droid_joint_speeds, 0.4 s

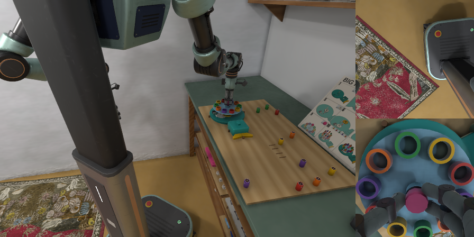R joints 30 -3 52 -2 -82 166, 566 -211 97, 0 0 -100, -96 -27 0, 18, tips 0 -19 145, 12 16 146, -12 18 146. L joints -48 16 127 11 -77 90, 160 282 110, 0 0 -100, -17 -99 0, 126, tips 0 75 145, 12 -74 147, -12 -74 147. Torso joints 919. Base. Camera -376 -492 608, 70 47 -54, 53 -85 -4

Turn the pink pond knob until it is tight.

[0.01, 0.00, -0.01, 0.00, 0.00, 0.00, 0.79, 0.000, -0.011, 0.001, 0.000, 0.011, 0.001, 0.000, 0.009, 0.000, 0.01, -0.01, 0.00, 0.00, -0.01, 0.00, 0.00, 0.000, 0.000, 0.000, 0.000, 0.000, 0.000, 0.000, 0.000, 0.000, 0.000, 0.000, 0.000, 0.000]
